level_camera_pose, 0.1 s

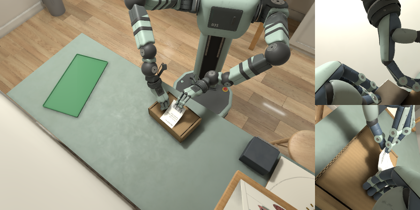R -6 946 543, -9 99 11, 56 14 -81, 47, tips 13 10 104, 17 70 105, 3 68 105, -10 70 102. L 74 901 498, -58 62 -52, 49 78 38, 0, tips 15 -34 104, 21 -42 105, 2 -41 105, -10 -49 101. Base. Camera 1878, -2 88 48, 100 3 0
R499736386491599511556514419047t500500500i500500500m500500500r500500500 L518725374442562448549578538000t500500500i500500500m500500500r500500500 B500500500

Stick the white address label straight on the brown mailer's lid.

R498738386491599512556516419051i500501500m499507501 L520728376441562448550578537001t500479490i496511495m502508495
